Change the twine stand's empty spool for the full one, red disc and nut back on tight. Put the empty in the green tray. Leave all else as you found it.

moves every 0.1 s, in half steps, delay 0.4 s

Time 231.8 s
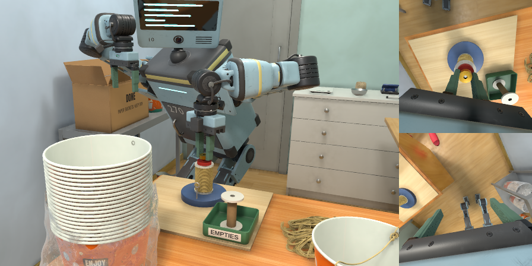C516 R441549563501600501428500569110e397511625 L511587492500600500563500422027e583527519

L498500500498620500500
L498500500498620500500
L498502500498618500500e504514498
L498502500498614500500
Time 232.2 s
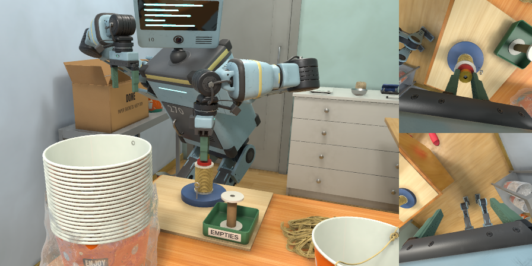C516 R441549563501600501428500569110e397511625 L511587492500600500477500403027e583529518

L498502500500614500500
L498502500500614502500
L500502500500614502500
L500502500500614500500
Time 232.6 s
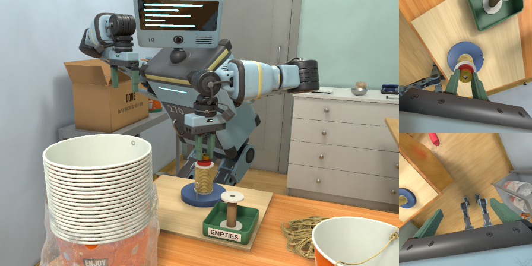C516 R441549563501600501428500569110e397511625 L511587492500600500410500456027e583531518

L500502500500590500500
L500500500500556500510
L500500500500528500500
hold
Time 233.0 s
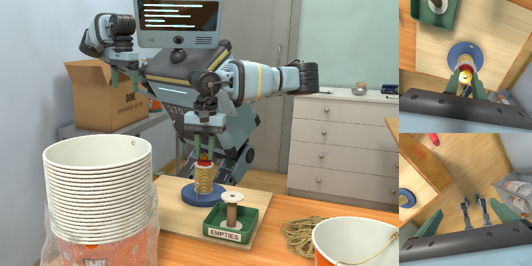C516 R441549564501600501428500569110e397511625 L511587492500600500408500539027e583532518

hold
hold
hold
L500500500500454500500
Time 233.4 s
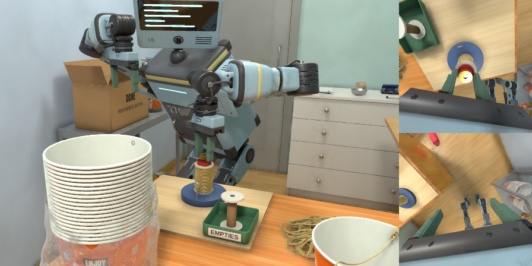C516 R441549563501600501428500569110e397511625 L511587492500600500436500577037e583532518

L500500500500406500500
L498500500500386502500e502502500
L500500500500386500500
L500502500502386500500
L500500500500386500500
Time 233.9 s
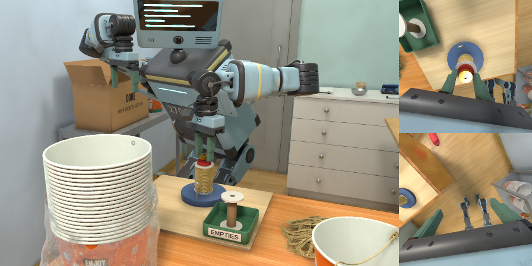C516 R441549563501600501428500569110e397511625 L511587492500600500427500568037e583532518

L500500500500386500500
L500500500500386500500
L500500500502384500500
L500500500502382500500e500500500
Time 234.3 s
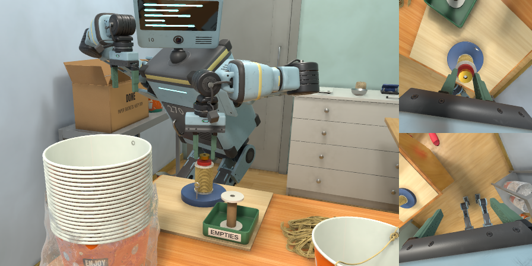C516 R441549563501600501428500569110e397511625 L511587492500600500401500490037e583531518

L500500500500380500500
L500500500500380500500
L500498500500380500500
L500500500500380500500
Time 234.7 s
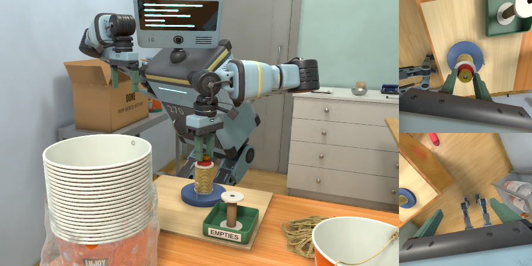C516 R441549563501600501428500569110e397511625 L511587492500600500443500418037e583529518

L500500500502380500500
L500500500502380502500
L500500500500380500500e502496502
L500500500500380500500
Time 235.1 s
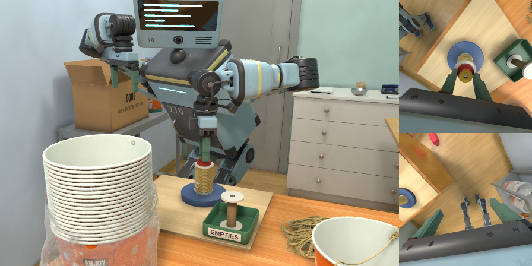C516 R441549563501600501428500569110e397511625 L511587492500600500528500404037e583528519

L500500500500380500500
L500500500500380500500
L500500500502380500500
L500500500502380502500
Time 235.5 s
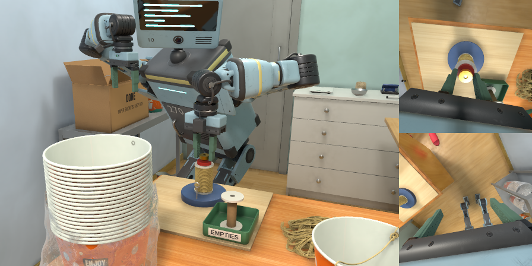C516 R441549563501600501428500569110e397511625 L511587492500600500593500462037e583526519

L500500500500380502500
L500500500500382500500e498488504
L500500500500404500500
L500500500500438500463
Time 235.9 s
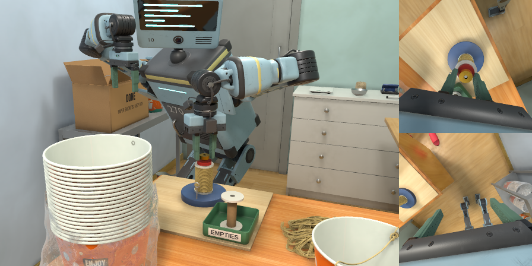C516 R441549563501600501428500569110e397511625 L511587492500600500587500549037e582523520

L500500500500470500500
L500500500500490500500
hold
L500500500
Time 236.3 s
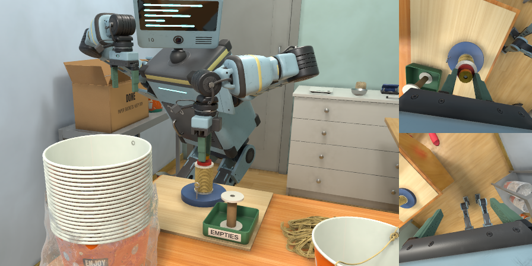C516 R441549563501600501428500569110e397511625 L511587492500600500523500597037e581521521

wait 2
L500500500500550500500
L500500500500600500500
L500500500500618500500
L500500500500620500500
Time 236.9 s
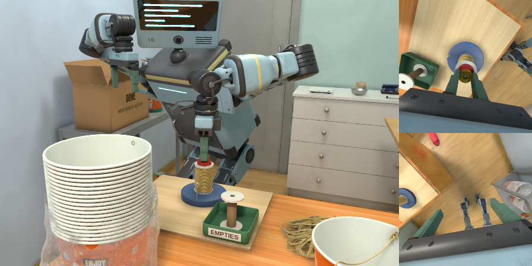C516 R441549563501600501428500569110e397511625 L511587492500600500509500600027e581520521

L500500500498620500500
L500500500498620500500
L500500500498620500500
L500500500498620500500
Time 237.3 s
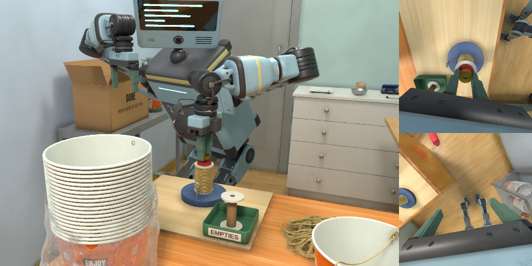C516 R441549563501600501428500569110e397511625 L511587492500600500563500578027e582522520

L500502500498620500500
L500502500500620500500
L500502500500620500500
L498502500498620500500e502514496
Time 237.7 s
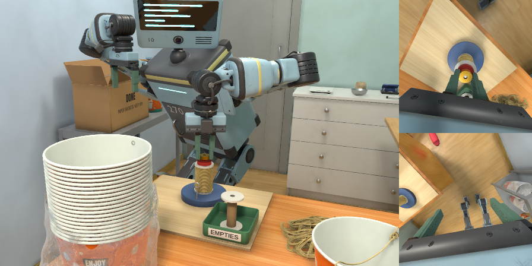C516 R441549563501600501428500569110e397511625 L511587492500600500600500500027e583525520

L498502500498620500500
L498502500498620500500
L500502500498620500500
L500502500498620500500
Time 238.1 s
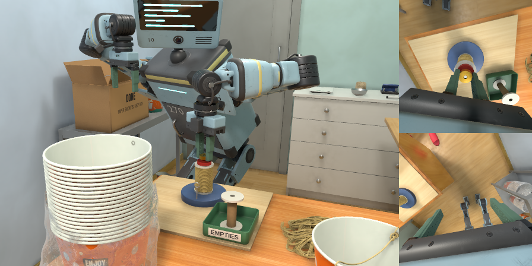C516 R441549564501600501428500569110e397511625 L511587492500600500562500422027e583527519

L498502500498618500500
L498502500498616500500
L498502500498614500500
L498502500498614500500
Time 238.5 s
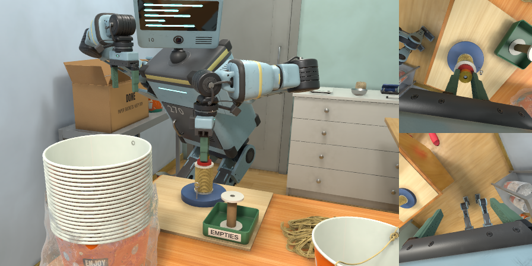C516 R441549563501600501428500569110e397511625 L511587492500600500478500403027e583529518

L500502500498616502500e504514498
L500502500498614502500
L500502500498614500500
L498502500500614500500
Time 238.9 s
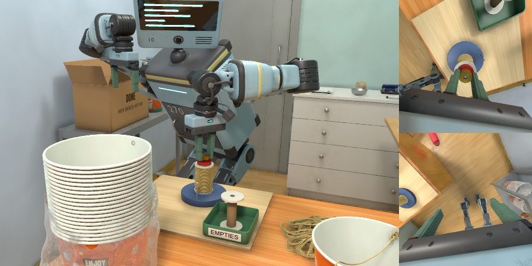C516 R441549563501600501428500569110e397511625 L511587492500600501411501454027e583530518

L500502500500594500500
L500502500500560500510
L500502500500530500500
hold
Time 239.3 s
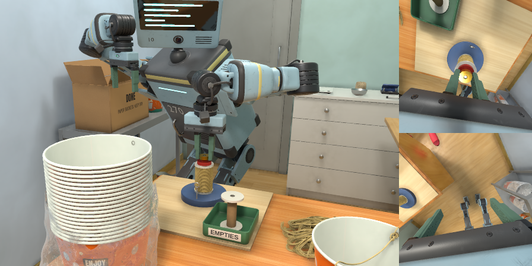C516 R441549563501600501428500569110e397511625 L511587492500600500407500537027e583532518

hold
L500500500500492500500
L500500500500452500500
L500500500500410502500e500504500
